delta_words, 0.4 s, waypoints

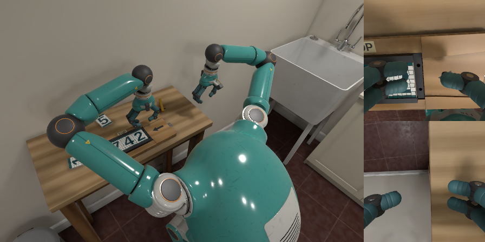R 160 641 783, 0 100 1, -79 1 -61, 54, tips 0 -36 134, 12 35 135, -12 35 135. L -106 661 624, -2 100 -1, 86 2 52, 36, tips 0 27 129, 12 -26 130, -12 -27 130. Base. Camera 715, 6 71 70, 100 -8 0

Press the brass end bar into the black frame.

R right 0 open 1t500500500i500500500m500500500 L right 39 away 105 tipaway 1 cw 12 tipright 1 close 6t500498500i500504500m500504500 B500500500
